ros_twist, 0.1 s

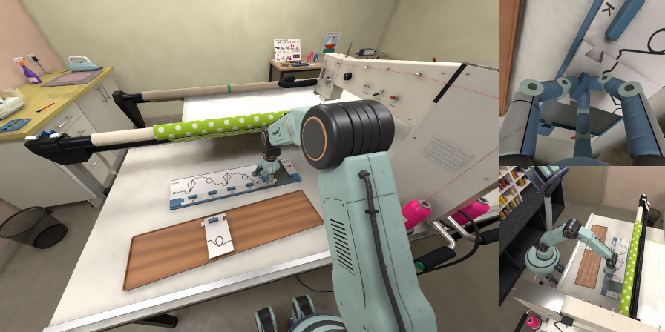R 545 -15 34, 7 1 -100, 100 3 7, 11, tips 0 -12 143, 11 9 143, -11 9 144. Base. Head -14 44. Camera 55 190 630, 70 -17 -70, -24 -97 0

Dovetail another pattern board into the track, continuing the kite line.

twist: {linear: {x: -0.005, y: -0.011, z: -0.026}, angular: {x: 0.00, y: -0.18, z: 0.00}}
gripper: {position: 0.016}
thumb: {thumb_x: 0.000, thumb_y: 0.000, thumb_z: 0.000}
index: {index_x: 0.000, index_y: 0.000, index_z: 0.000}
middle: {middle_x: 0.000, middle_y: 0.000, middle_z: 0.000}
cmd_vel: {linear: {x: 0.000, y: 0.000}, angular: {z: 0.00}}
head: {pan: 0.00, tilt: 0.00}
